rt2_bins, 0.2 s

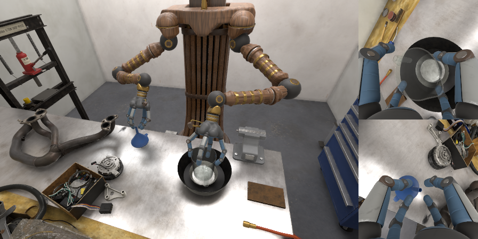R 644 -304 128, 61 -7 -79, -12 -99 0, 50, tips 0 -35 178, 35 0 179, 0 35 179, -35 0 179. L 815 136 150, 63 -9 -77, -14 -99 -1, 110, tips 0 66 178, 91 0 179, 0 -64 180, -91 0 179. Camera 1365 212 856, -73 -24 -64, -26 96 -7

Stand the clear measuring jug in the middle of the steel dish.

0 132 127 114 128 128 129 190 128 128 128 128 128 128 128 128 128 128 128 128 128 128 117 128 128 128 130 128 128 128 128 128 128 128 128 128 128 128 128
